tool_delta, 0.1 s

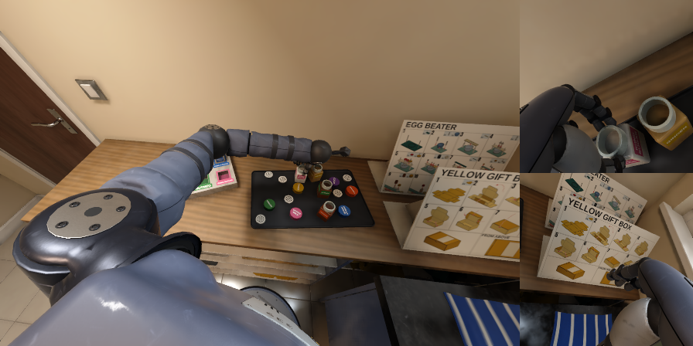R 498 264 -13, 0 100 0, 55 0 83, 96, tips 15 -12 123, 21 106 124, 4 106 125, -13 107 122, -28 104 102. L 181 555 486, 0 100 0, 11 0 -99, 35, tips 15 -20 125, 24 -68 126, 6 -72 125, -10 -40 66, -22 -39 60. Base. Head 34 50. Camera 634, 0 77 64, 100 0 0

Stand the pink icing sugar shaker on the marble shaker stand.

R500500500 L500500500500500500483t501488498i499503499m500505499r500500497l501500497 B500500500 E500500
